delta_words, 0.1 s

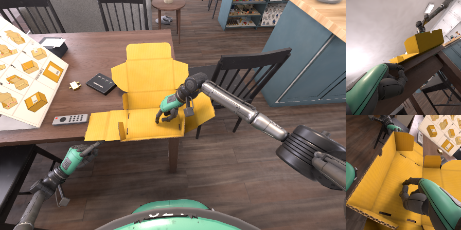R 0 553 365, 14 99 -2, -98 14 13, 0, tips 33 78 95, 29 110 121, 6 40 64, -10 38 58, -22 37 55. L -321 645 263, 55 52 65, -34 85 -40, 0, tips 33 -78 95, 29 -110 122, 5 -40 64, -10 -38 58, -22 -38 54. Base. Head -4 50. Camera 1323, 1 82 57, 100 -1 0

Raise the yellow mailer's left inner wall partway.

R right 9 down 15 near 3 tipnear 1 tipright 4 open 1t500500500i498476505m500500500r500500500l501500500 L right 2 up 32 away 11 tipnear 2 cw 2 tipleft 1t500500500i500500499m500500500r500500501l500500500 B500500500 E500500
